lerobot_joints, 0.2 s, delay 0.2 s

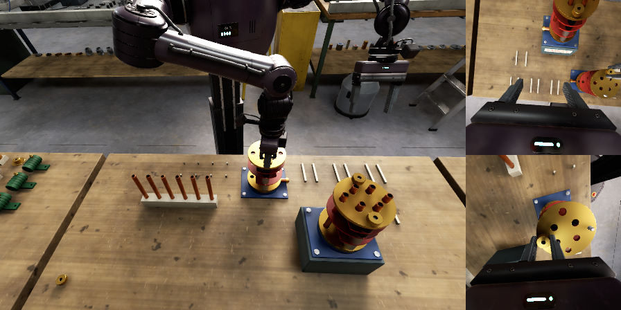R joints 95 12 -110 93 -71 4 110, 445 -8 198, 0 0 -100, -88 48 0, 25. L joints 122 73 -114 123 -70 -1 -60, 478 271 348, 37 -13 -92, -34 -94 0, 82. Torso joints 916. Base. Camera 855 -224 736, -65 16 -75, 29 96 -4
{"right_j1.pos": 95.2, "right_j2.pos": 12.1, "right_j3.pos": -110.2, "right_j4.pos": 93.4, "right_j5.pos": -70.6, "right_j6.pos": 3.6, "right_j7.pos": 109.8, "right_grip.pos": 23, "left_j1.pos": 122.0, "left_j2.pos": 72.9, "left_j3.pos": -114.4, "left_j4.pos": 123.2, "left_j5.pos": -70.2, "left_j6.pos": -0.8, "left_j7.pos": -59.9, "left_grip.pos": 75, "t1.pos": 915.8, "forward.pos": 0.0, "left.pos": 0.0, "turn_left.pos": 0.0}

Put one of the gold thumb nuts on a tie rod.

{"right_j1.pos": 93.6, "right_j2.pos": 12.4, "right_j3.pos": -108.0, "right_j4.pos": 92.6, "right_j5.pos": -72.8, "right_j6.pos": 2.7, "right_j7.pos": 159.2, "right_grip.pos": 0, "left_j1.pos": 122.2, "left_j2.pos": 72.9, "left_j3.pos": -114.3, "left_j4.pos": 123.2, "left_j5.pos": -70.5, "left_j6.pos": -0.5, "left_j7.pos": -59.8, "left_grip.pos": 75, "t1.pos": 913.9, "forward.pos": 0.0, "left.pos": 0.0, "turn_left.pos": 0.0}
